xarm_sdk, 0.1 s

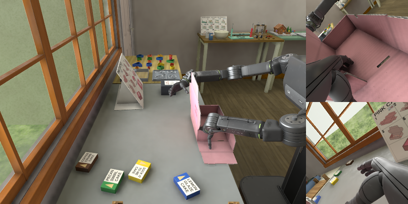R 701 -160 144, -5 98 -21, 100 5 0, 81, tips 13 -11 103, 17 90 104, 3 90 105, -10 90 102, -24 88 86. L 572 116 4, 2 0 -100, 1 100 0, 81, tips 13 22 96, 17 -101 96, 3 -105 95, -11 -100 96, -23 -93 82. Base. Camera 816 990 706, 3 -88 -48, -100 -3 -2
right.set_servo_cartesian([701.1, -160.4, 144.5, 179.7, -78.1, 93.0])
right.set_gripper_position(850)
right.move_thumb(12.7, -11.0, 103.1)
right.move_index(17.5, 89.5, 103.7)
right.move_middle(3.2, 89.9, 105.1)
right.move_ring(-10.4, 89.9, 101.8)
right.move_little(-23.8, 88.3, 85.5)
left.set_servo_cartesian([571.5, 115.6, 3.5, -179.8, 1.3, 179.2])
left.set_gripper_position(850)
left.move_thumb(13.3, 21.9, 96.2)
left.move_index(17.1, -101.4, 96.3)
left.move_middle(2.7, -105.2, 94.8)
left.move_ring(-10.5, -100.2, 96.4)
left.move_little(-23.1, -93.3, 81.9)
base.move(0.0, 0.0, 0.0)

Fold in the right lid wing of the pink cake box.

right.set_servo_cartesian([703.0, -152.9, 142.2, 180.2, -78.1, 92.2])
right.move_thumb(12.6, -10.4, 103.0)
right.move_index(17.4, 89.4, 103.7)
right.move_middle(3.2, 89.8, 105.1)
right.move_ring(-10.4, 89.7, 101.9)
right.move_little(-23.6, 88.3, 85.6)
left.set_servo_cartesian([570.9, 116.8, -10.0, -180.4, 0.2, 179.1])
left.move_thumb(12.6, 15.0, 99.3)
left.move_index(17.6, -98.1, 98.5)
left.move_middle(3.1, -101.8, 97.0)
left.move_ring(-10.6, -97.5, 97.7)
left.move_little(-23.4, -94.1, 80.7)
